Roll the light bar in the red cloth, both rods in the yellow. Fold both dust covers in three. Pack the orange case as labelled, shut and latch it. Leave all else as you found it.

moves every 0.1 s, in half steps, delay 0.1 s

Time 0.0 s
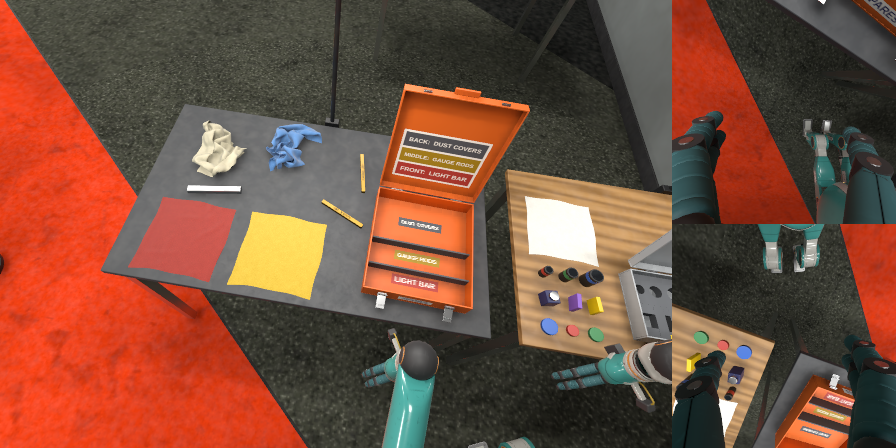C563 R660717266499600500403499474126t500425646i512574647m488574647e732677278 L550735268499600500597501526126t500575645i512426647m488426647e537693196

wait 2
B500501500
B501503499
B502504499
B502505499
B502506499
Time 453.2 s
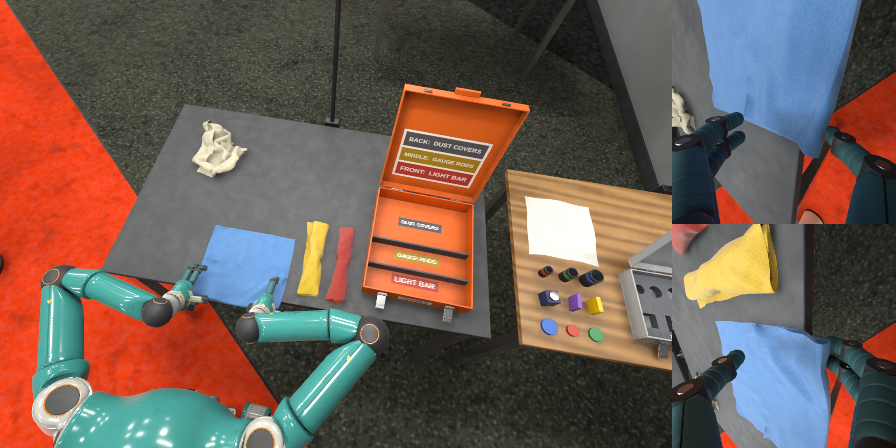C563 R463772326510581558486559420088t500447645i512552647m488552646e531714286 L404772335510581558485559421087t500553645i512448646m488448647e327733323

R501482506 L502482508
R502486511 L502486511
R504492514 L502492515
R504498519 L501500518
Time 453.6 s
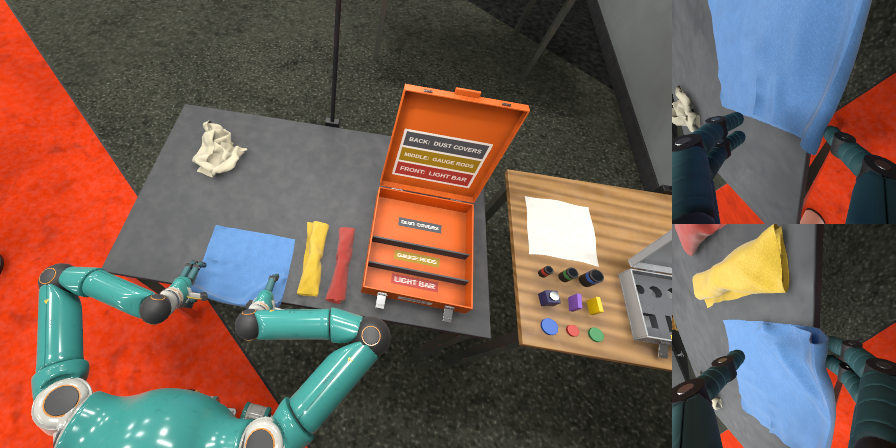C563 R464768328510581558486559420088t500447645i512552647m488552646e532712285 L405768336510581558485559420087t500553645i512448646m488448647e327731323

R504504519 L504504519
R503508517 L503506517
R502506511 L502504511
hold
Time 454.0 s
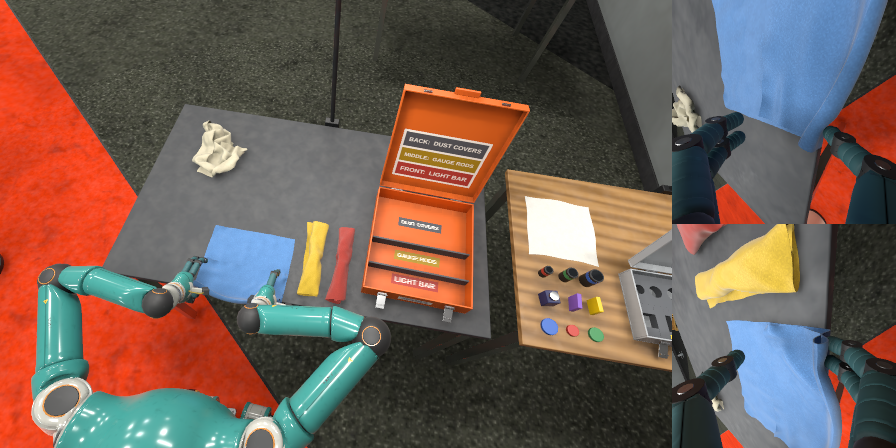C563 R464769331510581558486559420088t500447645i512552647m488552646e532713285 L405769340510581558485559420087t500553645i512448646m488448647e327731323

hold
hold
R499502498496500500500t500508500i500491500m500491500 L502502499491500501500t500489500i500509500m500508500
R499502498489500502500t500512500i500488500m500488500 L501506497483500503500t500486500i500513500m500512500
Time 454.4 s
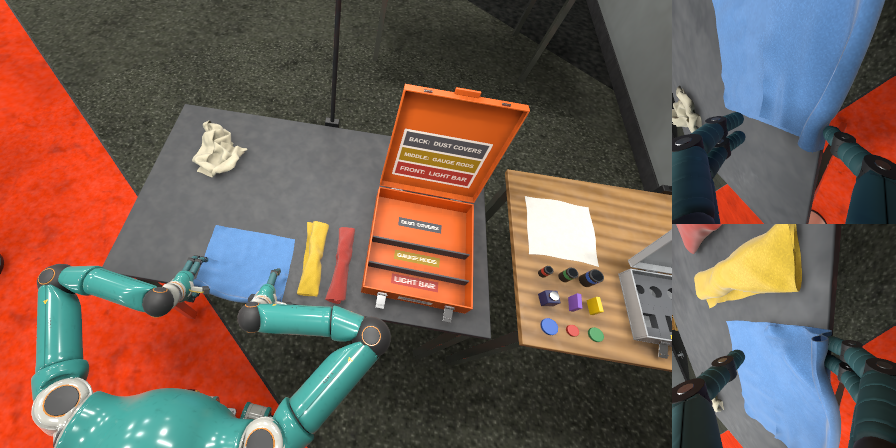C563 R464769332510581557486558420087t500447645i512552647m488552646e532713285 L405769340510581557485558420087t500552645i512448646m488449647e327732323

R499504498485500502500i500488500m500488500e497488499 L501506497479500503500i500512500m500512500
R499504498485500502500t500507500i500488500m500488500 L499506498479500503500i500512500m500512500
R498504497488500503500t500504500i500488500m500488500 L499506498479500503500i500512500m500512500
R498504497488500503500t500504500i500494500m500490500 L502506499480500502500t500494500i500506500m500510500
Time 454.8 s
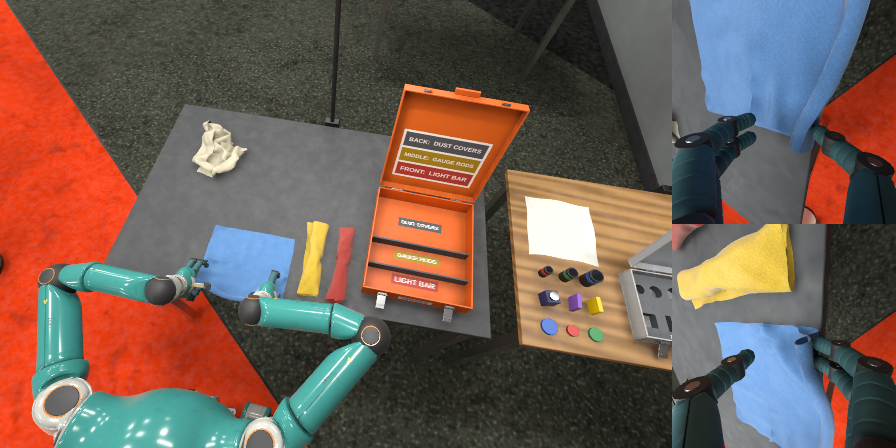C563 R464770331509587548485549414059t500460646i512535647m488536646e531711285 L405771339508590543484543411058t500539645i512465646m488465647e327731324

R499506498486500504500t500510500i500495500m500495500 L502508499480500502500t500496500i500505500m500505500
R499506498485500502500t500503500 L499508498479500503500t500495500i500503500m500503500
R499504498485500502500t500512498i500489498m500491498 L499508498479500503500t500495500i500503500
R498502497486498504500t500502500i500499500m500499500 L501508497479500503500t500495500
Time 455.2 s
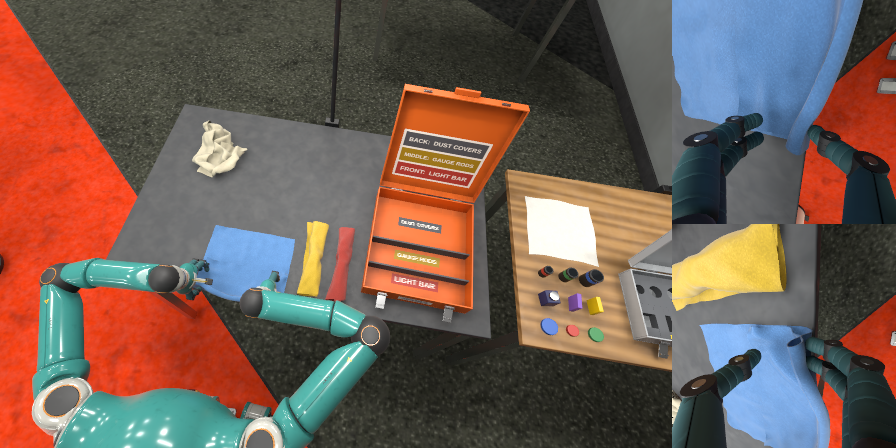C563 R464772330508591540484541410048t500466646i512531647m488531647e531712285 L405772339505595530483531406048t500534645i512469647m488470647e328731324

R498504497486498504500t500512498i500492499m500492499 L501508497480498502500t500497500i500503500m500503500
R499506498488500503500t500500501i500503501m500502501 L501506497480500502500t500493499i500507499m500508499
R498506497488500503500 L500506500479500503500t500499500i500501500m500500499
R498504497488500503500t500496501m500504501 L500508500481500504500i500498500m500498500e507490503
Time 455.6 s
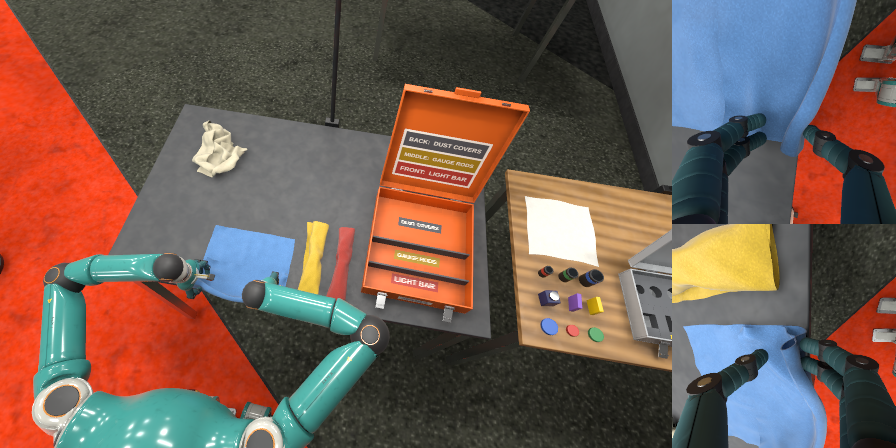C563 R463773330505595531484531406036t500473645i512526646m488526646e531712286 L405774338503599516483516403037t500528645i512474646m488475646e330732324

R499502498491500501500 L500504500489500502500
hold
Li500499500
hold
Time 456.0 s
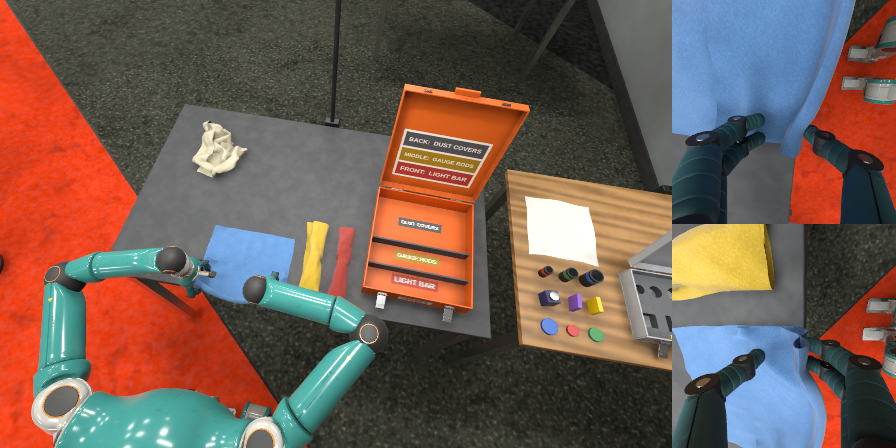C563 R463773329505596526484526405042t500470646i512529647m488529647e530712286 L405775338502600509483509402042t500530645i512471646m488471647e331731325

hold
R499502498t500504500i500496500m500495500 L500502496t500496500i500504500m500504500
R500504496t500505500i500495500 L499504494t500495500m500505500
R500506493t500505500i500495500m500494500 L499506494i500504500m500505500
R500504493t500505500i500495500m500494500 L499504494t500495500i500504500m500505500
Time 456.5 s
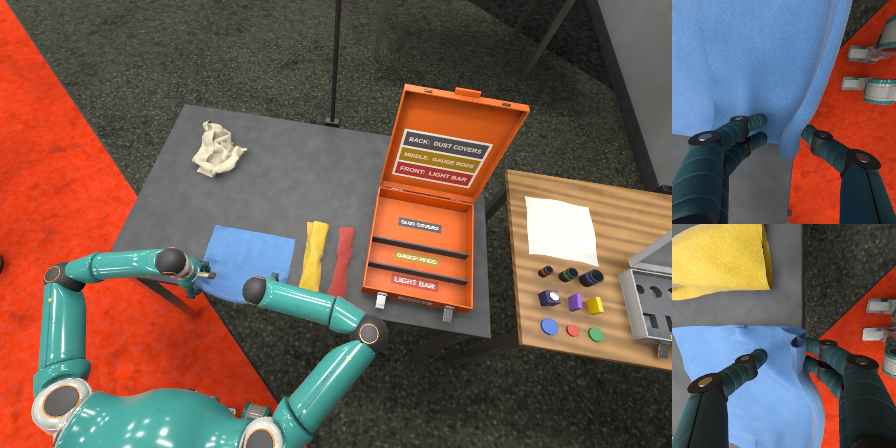C563 R463774329505596526484526405034t500474646i512525647m488525647e530712286 L405775337502600509483509402035t500526645i512474646m488475647e330731325

R499504494t500505500i500495500m500495500 L499502494t500495500i500504500m500505500
R499504494t500505500i500495500m500494500 L499500494i500504500m500505500
R499504494t500505500i500495500m500494500 L499500494t500495500i500504500m500505500
R499502494t500505500i500495500m500494500 L499500494t500496500i500504500m500505500
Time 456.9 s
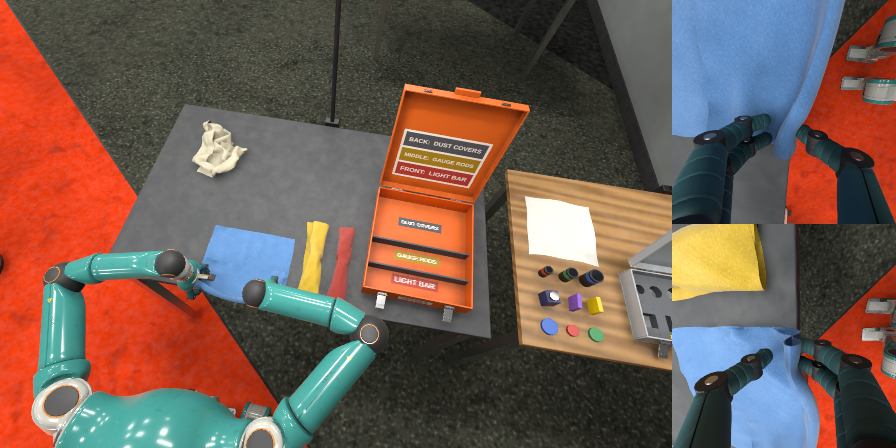C563 R463774327505596526483526405023t500480645i512520647m488519647e531713286 L405776336502600509483509402025t500521645i512478646m488480647e330731325

Rt500505500i500495500m500494500 L499500494t500496500i500504500m500505500
R500500496t500505500i500495500m500494500 L499500494t500496500i500504500m500505500
R499502494t500505500i500495500m500494500 L500500496t500496500i500504500m500505500
R499502494t500505500i500495500m500494500 L500500496t500496500i500504500m500505500
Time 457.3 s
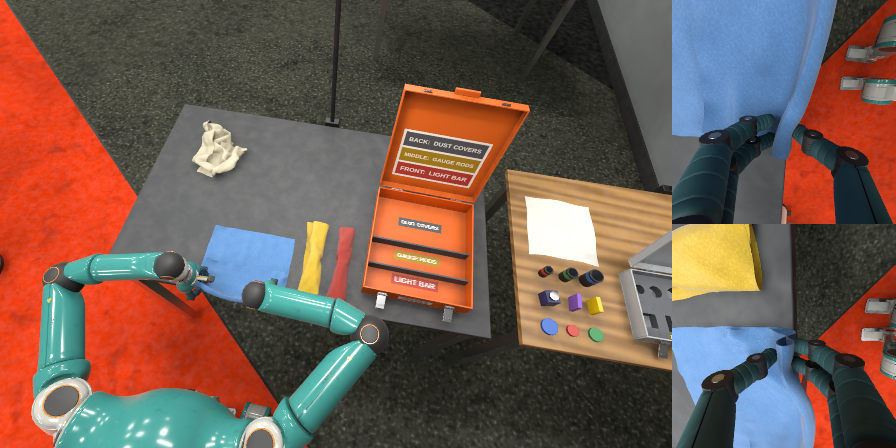C563 R463775326505596526484526405009t500486645i512514647m488511647e531713286 L405776334502600509483509402013t500515645i512483646m488487647e330732324

Rt500505500i500495500m500494500 Lt500496500i500504500m500505500
Rt500505500i500495500m500494500 Lt500496500i500504500m500505500
Rt500505500i500495500m500494500 Lt500496500i500504500m500505500
Rt500505500i500494500m500493499 Lt500496500i500504500m500505500
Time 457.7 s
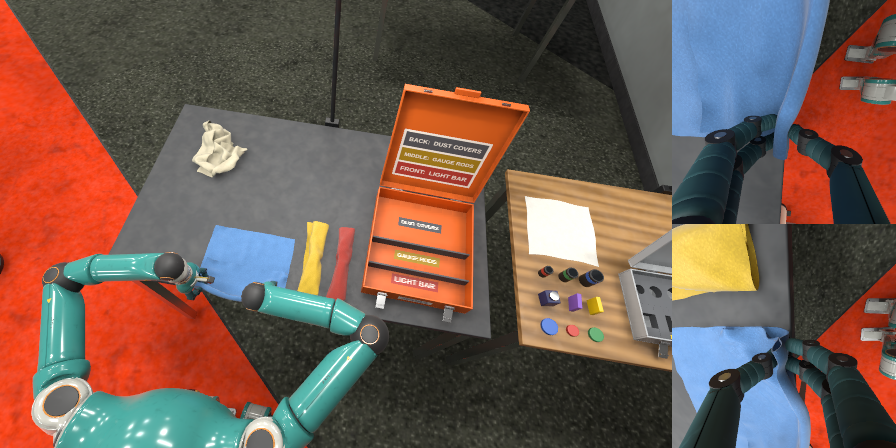C563 R463775325505596526484526405000t500491646i512509647m488506647e531713286 L405776334502600509483509402005t500511645i512487646m488491647e329732324

Rt500506499i500493499m500494499 Lt500496500i500504500m500506500
Rt500502499i500492499 Lt500495500i500505500m500506499
Rt500508497i500493497m500492497 Lt500494500i500505500m500506499
Rt500520490i500485493m500483492 Lt500499499i500506500
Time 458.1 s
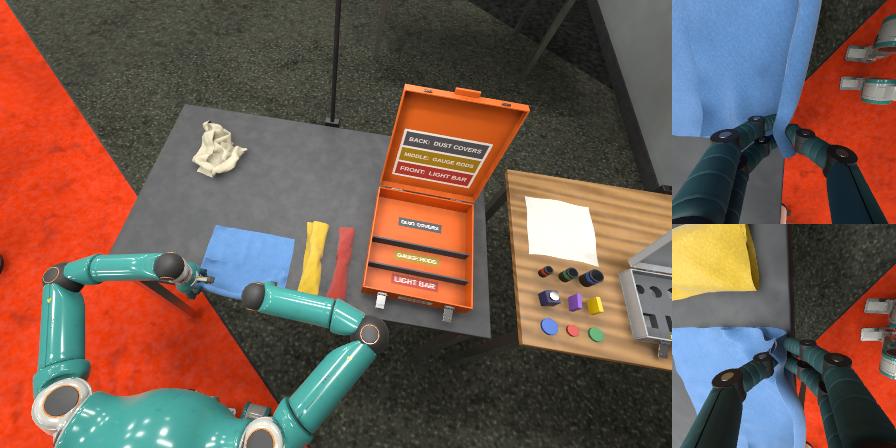C563 R463775326505596526484526405000t500490647i512507648m488505649e531713286 L404776334502600509483509402000t500509647i512490647m488494648e329732324

Rt500530482i500478487m500476486 Li500507499m500504498
Rt500532479i500475485m500474484 Li500508499
Ri500476486 Lt500496498i500503498m500504498
Rt500531480 Lt500485494i500510495m500512495
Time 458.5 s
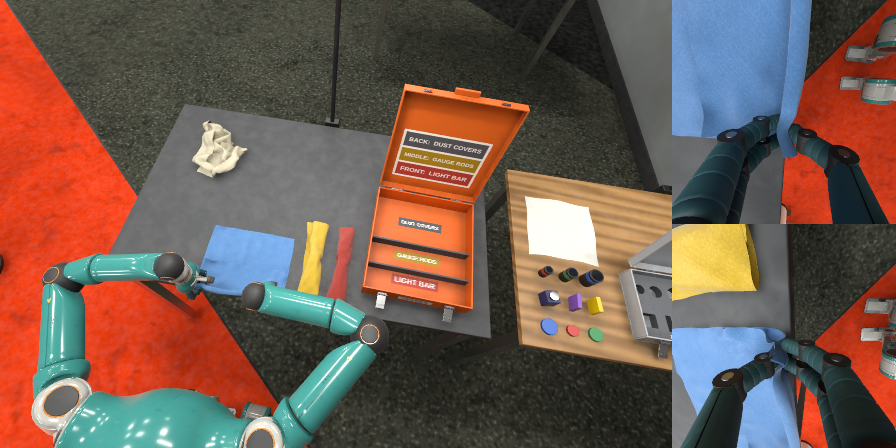C563 R463775326505596526484526405000t500492646i512505647m488504648e531713286 L405776334502600509483509402000t500512647i512494648m488495647e329732324

Lt500475487i500517490m500519490
Lt500468481i500523487m500525486
hold
hold
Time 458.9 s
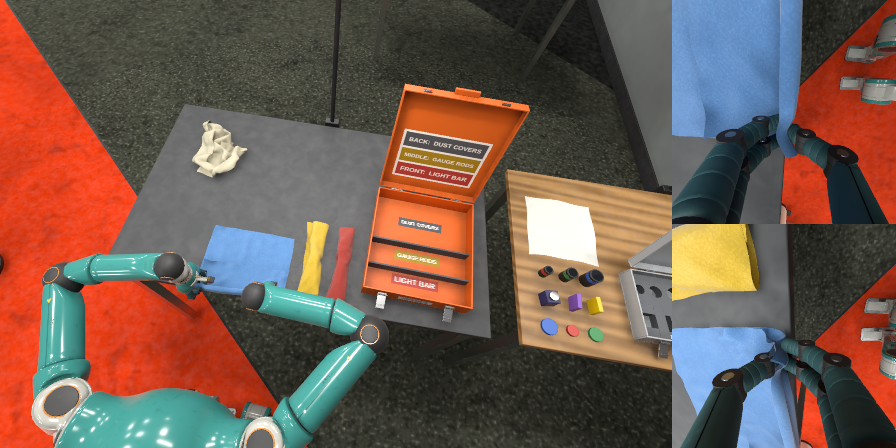C563 R463775326505596526484526405000t500492646i512505647m488504648e531713286 L405776334502600509483509402000t500510646i512494647m488496647e329732324

hold
R502488508489500502500 L501486506498500501500
R502474515479500503500 L501472513497500502500
R502468520473500505500 L501466518e504470502
R503472521475500506500 L501470521497500502500e503456501
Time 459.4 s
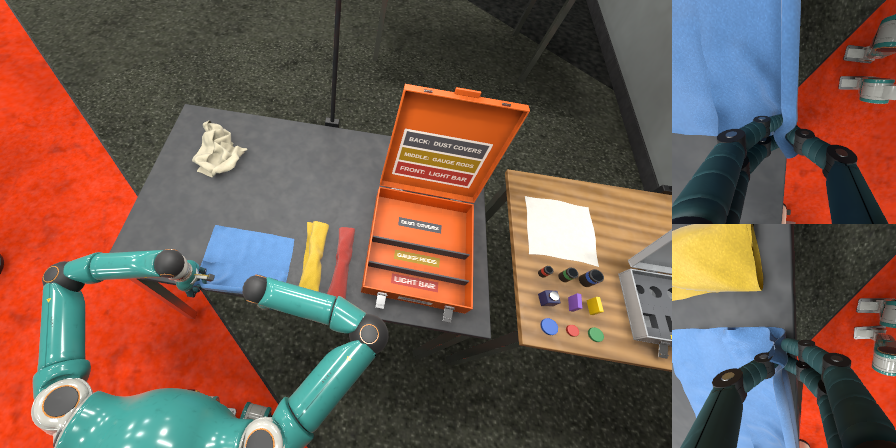C563 R463771327503599516483516403000t500492646i512505647m488504648e529711287 L405772336501600507483507402000t500508646i512495646m488496647e331728325

R506476525480500505500 L501474525492500502500
R506480529483500503500 L503478528489500502500
R506484534485500502500 L505484532487500501500e518484506
R506486536488500503500 L506486536487500501500e519474505
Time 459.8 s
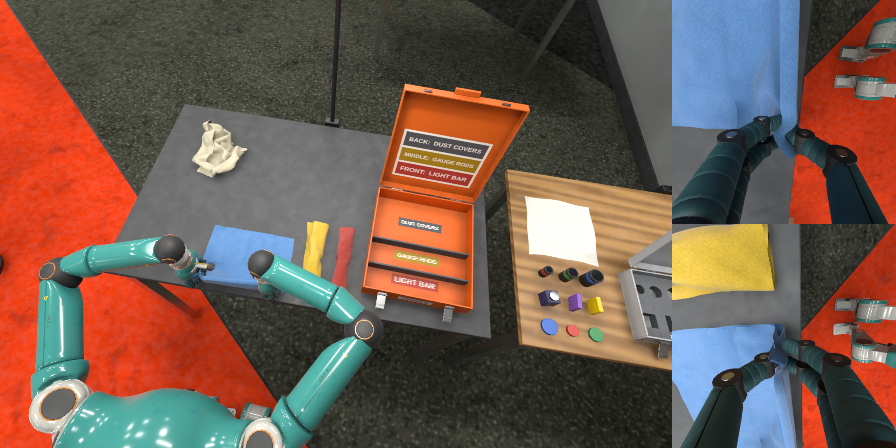C563 R464767332500600503483503402000t500492646i512505647m488504648e527711289 L405767340500600502483502402000t500508646i512495646m488496647e333724325

R507488535488500503500 L507488538485500502500e525482506
R508488537488500503500 L507488538488500503500e527490507
R507494538489500502500 L507494538489500502500e530488507
R506494541493500500500 L507494538494502501500e529480506
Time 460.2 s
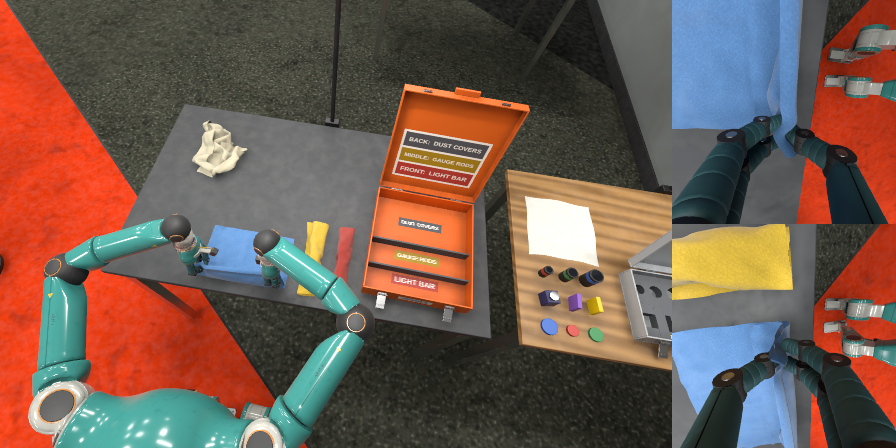C563 R465764341498600491483491402000t500492646i512505647m488504648e520712295 L407764349498600491483491402000t500508646i512495646m488496647e340719327

R508498540494500501500 L505498539496500500500e526488505
R508500540496500500500 L506500541496500500500e532494506
R508502540496500500500 L506502541494500501500
R506500541496500500500 L508500540496500500500
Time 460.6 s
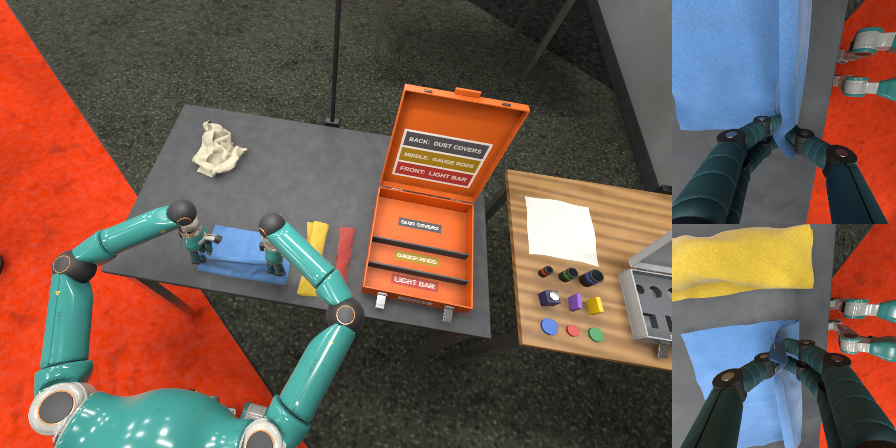C563 R467764348498599487483487402000t500492646i512505647m488504648e516712298 L408764356498599487483487402000t500508646i512496646m488496647e344718328

R507502538494500501500 L507502538496500500500
R507504538496500500500 L505504539496500500500
R507506538 L507506538498500501500
R506508536502500499500 L506508536503500501500
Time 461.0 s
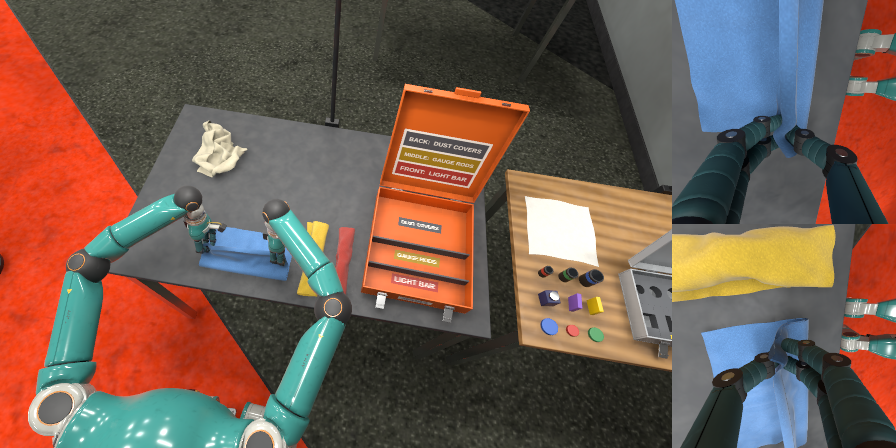C563 R468764358497598483483483403000t500492646i512505647m488504648e506714303 L410764366497598482483482403000t500508646i512496646m488496647e355718329

R506510534504500500500 L506510534504500500500
R506512534e475498508 L506512534504500500500
R506514534504500500500e472502512 L506514534504500500500
R505516532e473508509 L505516532504500500500
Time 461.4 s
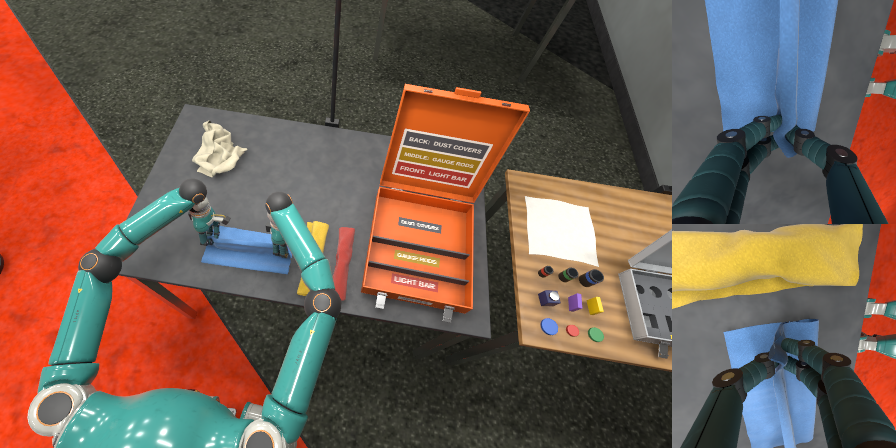C563 R470766364497599484483484403000t500492646i512505647m488504648e502715305 L411766372497599484483484403000t500508646i512496646m488496647e360718329

R504520530504502500500 L503520528504500500500
R505518527506502499500 L505520527504500500500
R506522525506500499500 L503524524504500500500
R505524523 L503524521504500500500
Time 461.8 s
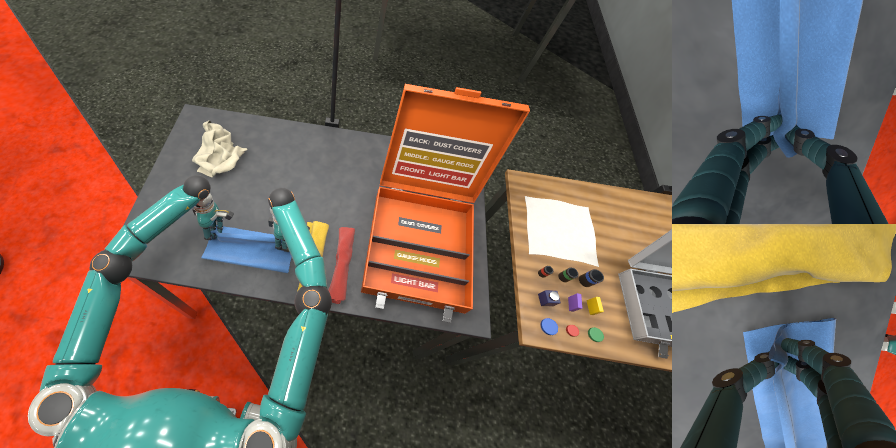C563 R471770371498599488482487402000t500492646i512505647m488504648e496717307 L412770379497599487483487402000t500508646i512496646m488496647e366720329

R502516515 L502514515504500500500
R500506504502500499500
hold
hold
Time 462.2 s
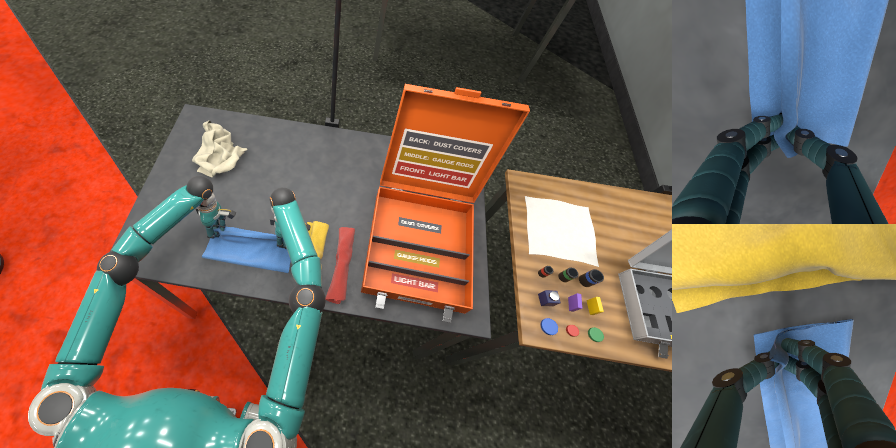C563 R471773374498599490483489402000t500492646i512505647m488504648e493718308 L412773382497599489483489402000t500508646i512496646m488496647e368721329

hold
R500500504503500501500t500530481i500477487m500475485 L500500504502500499500t500472482i500521488m500524486
R502500508506500499500t500517489i500490493m500488492 L501500509506500499500t500484490i500509494m500511493
R503500510506500499500t500490498i500514499m500514498 L502500511508500498500t500510498i500485500m500486499
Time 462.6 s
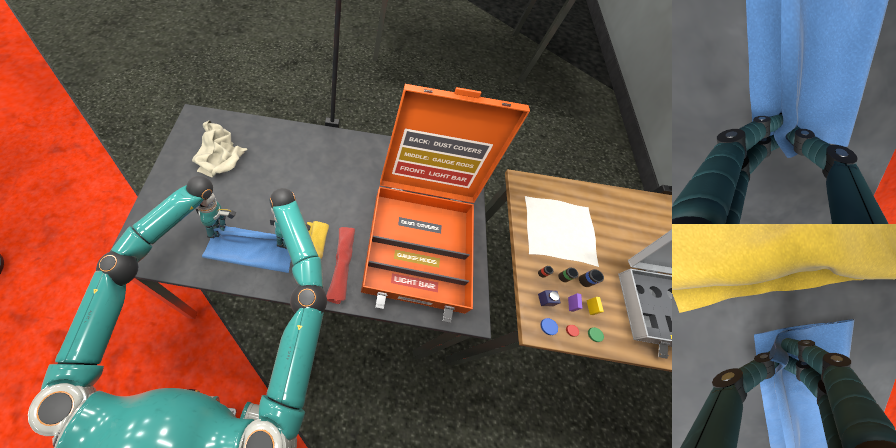C563 R471773374498600491483491402000t500492646i512505647m488504648e494718308 L413773383498600490483490402000t500508646i512496646m488496647e368721329

R502500511506500499500t500475500i500525500m500530499 L501500509506500499500t500526500i500471501m500468500
R500500512506500499500t500470501i500533501m500529500 L501500509506500499500t500531501i500470501m500467500
R501500509507500500500t500475501i500524501m500526501 L503500510506500499500t500524501i500476500m500475500
R501500509507500500500t500488500m500513500 L503500510506500499500t500511500i500488499m500489499
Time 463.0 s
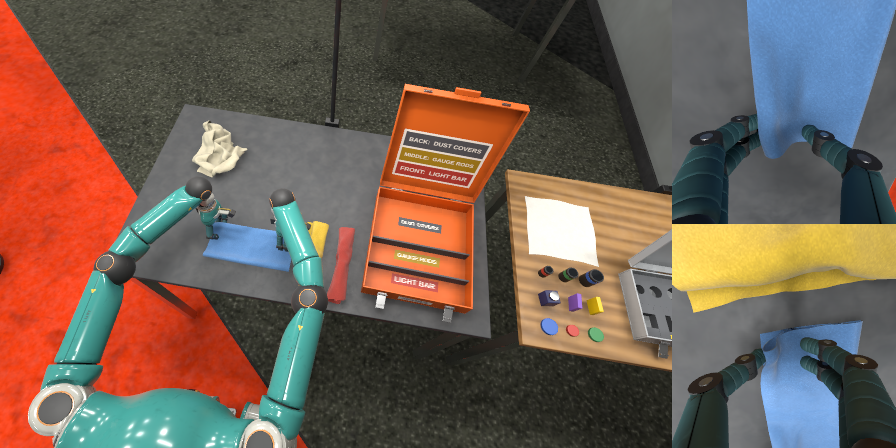C563 R472773377499600496482496402044t500468646i512531647m488529647e494718308 L413773385499600496483496402047t500533645i512470647m488468647e366721329

R503500510508500498500i500504500m500506500 L503500510508502498500i500495500
R502500511508500498500 L502500511509502499500
R502498511506500499500 L499500510507500500500
R502500511506500499500 L502500511506500499500
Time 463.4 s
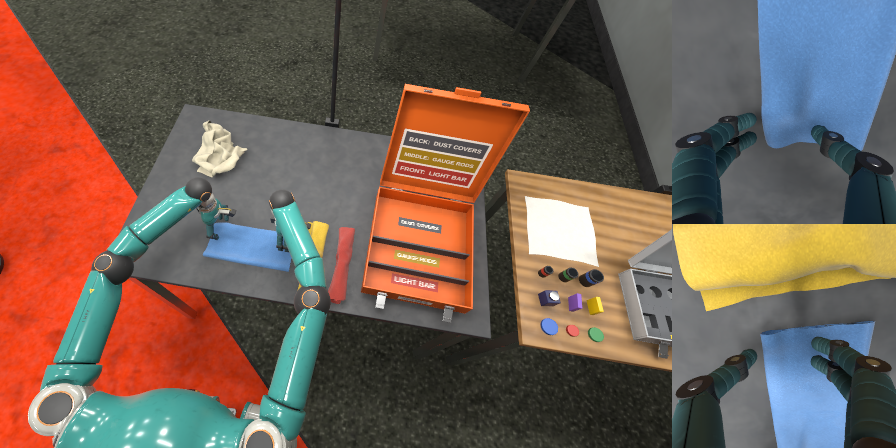C563 R472773379500600501482501402060t500461646i512538647m488538647e496718307 L413773387500600501482501402061t500539645i512462647m488462646e365721330

R502500511506500499500 L502500511506500499500
R502500511506500499500 L501500509506500499500
R501500509507500500500 L502500511508500498500
R501500509507500500500 L502500511508500498500
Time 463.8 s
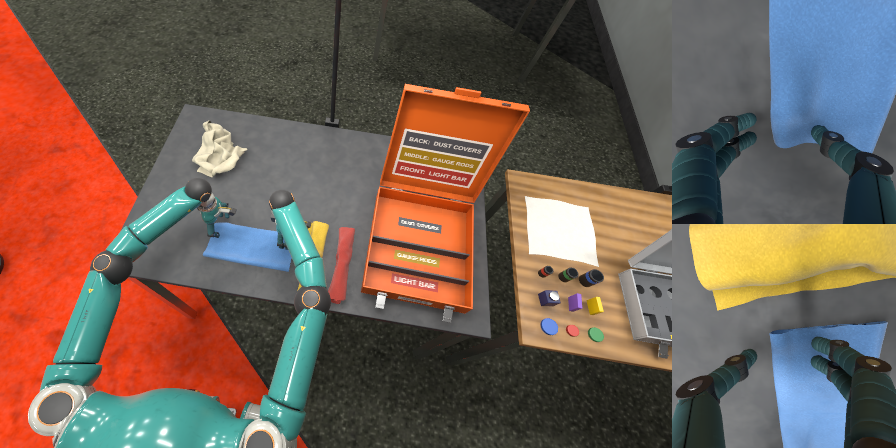C563 R473773381501600506483506402060t500461646i512538647m488538647e496718307 L414773389501600506482506402061t500539645i512462647m488462646e364721330

R503502510506500499500 L502500508506500499500
R502500511508500498500 L502500511506500499500
R502500511508500498500 L500502512506500499500
R502500511506500499500 L501500509506500499500
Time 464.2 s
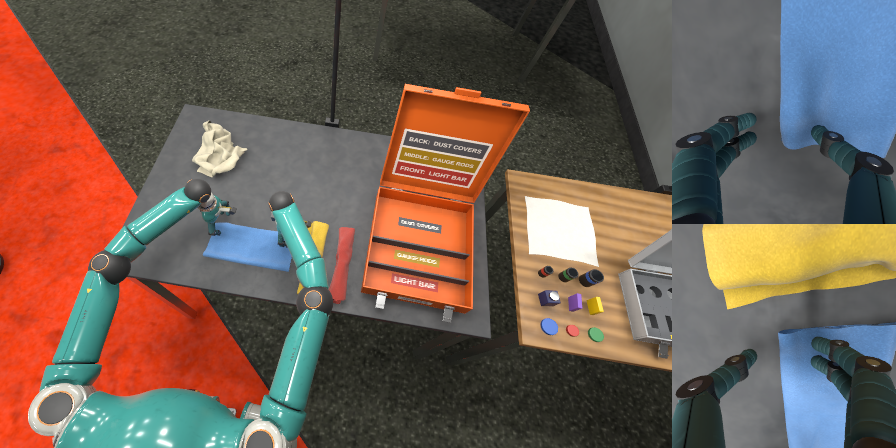C563 R473773384502599511483511402060t500461646i512538647m488538647e498718307 L414773392502599511482511402061t500539645i512462647m488462646e363721330

R503500510506500499500 L501500509507500500500
R502500511507500500500 L502500511509500499500
R502500508507500500500 L502500511
R500500504504500500500 L501500506503500498500
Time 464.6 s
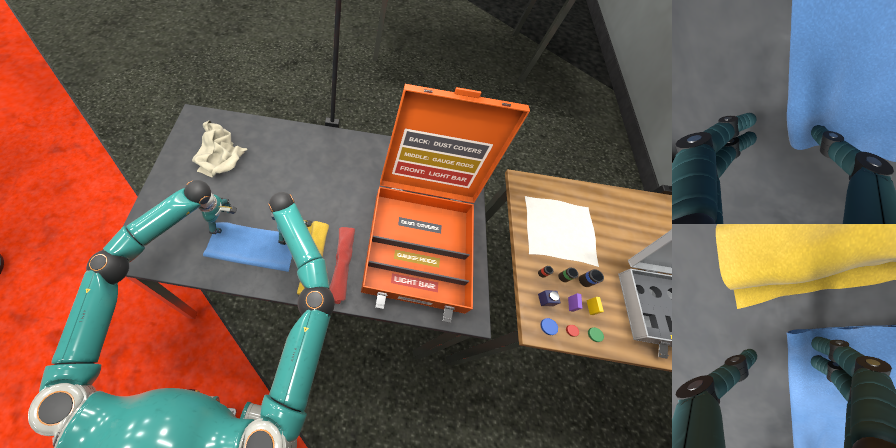C563 R473773386502599517483517403060t500461646i512538647m488538647e499718306 L414773394503599516482517403061t500539645i512462647m488462646e362721330

hold
hold
hold
R500482500 L500482500
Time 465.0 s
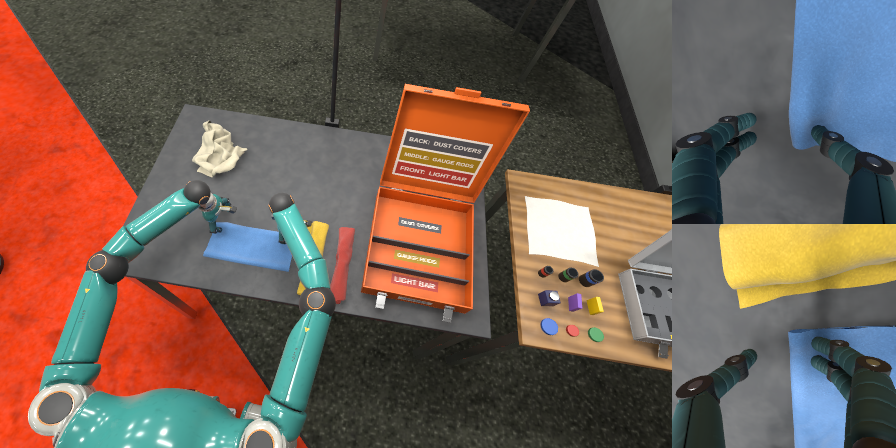C563 R473773386503598517483517403060t500461646i512538647m488538647e499718306 L415773395504598517482517403061t500539645i512462647m488462646e362721330

R500462500e495476499 L500464500500498500500
R499452498e493468500 L501452497
R500454496499500498500 L500454496
R498456492497500499500 L498454492498500501500
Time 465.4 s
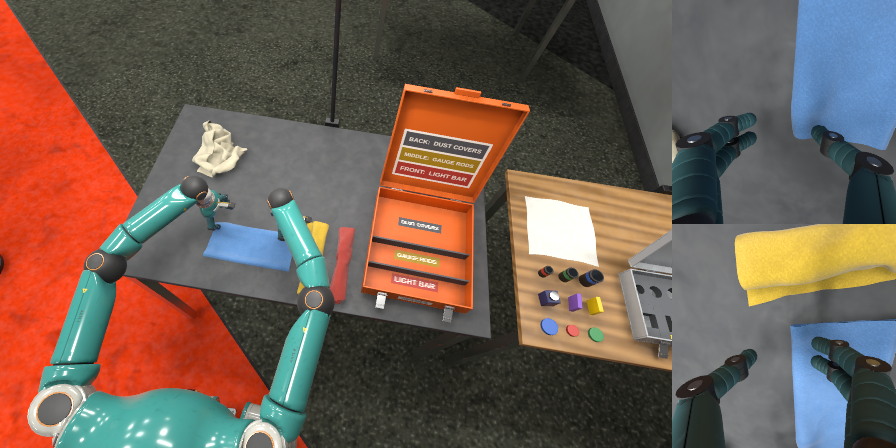C563 R473765386503598517483518403060t500461646i512538647m488538647e498714306 L415765394504598517483517403061t500539645i512462647m488462646e362718329

R496454489 L498452489
R498454485497500499500 L498454485497500502500
R498452485496500500500 L498454485
R497454483 L498454485496500500500
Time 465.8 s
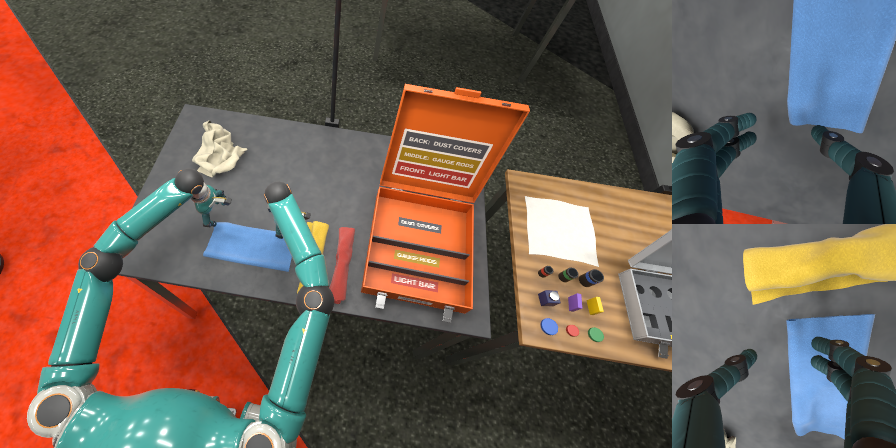C563 R473754383503599515483515403060t500461646i512538647m488538647e498708305 L414754391503599515483516403061t500539645i512462647m488462646e362711328

R497458483 L498456485
R498472489498500501500 L498474489498500501500
L500490496
hold
